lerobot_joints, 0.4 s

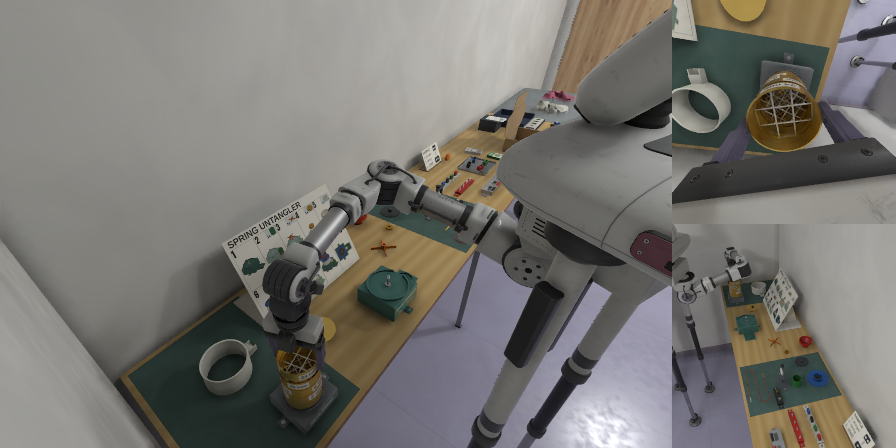R joints -26 104 -94 100 -77 84 -11, 366 499 174, 0 0 -100, -71 -71 0, 91. Torso joints 642. Base. Camera -60 595 814, 74 -35 -57, -45 -89 -4
{"j1.pos": -25.6, "j2.pos": 103.9, "j3.pos": -93.8, "j4.pos": 99.9, "j5.pos": -77.0, "j6.pos": 83.8, "j7.pos": -10.7, "grip.pos": 82, "t1.pos": 642.3, "forward.pos": 0.0, "left.pos": 0.0, "turn_left.pos": 0.0}

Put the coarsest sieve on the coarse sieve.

{"j1.pos": -25.7, "j2.pos": 103.3, "j3.pos": -94.6, "j4.pos": 100.0, "j5.pos": -77.7, "j6.pos": 83.1, "j7.pos": -10.6, "grip.pos": 74, "t1.pos": 642.2, "forward.pos": 0.1, "left.pos": 0.1, "turn_left.pos": 0.0}
